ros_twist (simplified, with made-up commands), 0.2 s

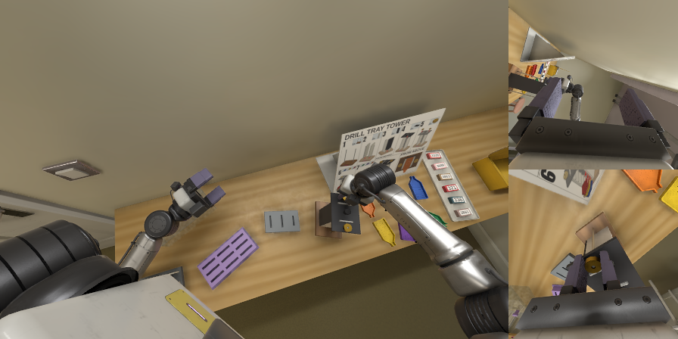R 542 -137 190, 1 0 -100, 4 -100 0, 24. L 294 235 317, 96 -26 4, 3 27 96, 94. Base. Camera 208 32 867, 32 22 -92, 56 -83 0

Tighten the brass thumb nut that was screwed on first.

right_twist: {linear: {x: 0.000, y: -0.001, z: 0.025}, angular: {x: 0.00, y: 0.00, z: -0.02}}
right_gripper: {position: 0.038}
left_twist: {linear: {x: 0.000, y: 0.000, z: 0.000}, angular: {x: 0.00, y: 0.00, z: 0.00}}
left_gripper: {position: 0.094}
cmd_vel: {linear: {x: 0.000, y: 0.000}, angular: {z: 0.00}}
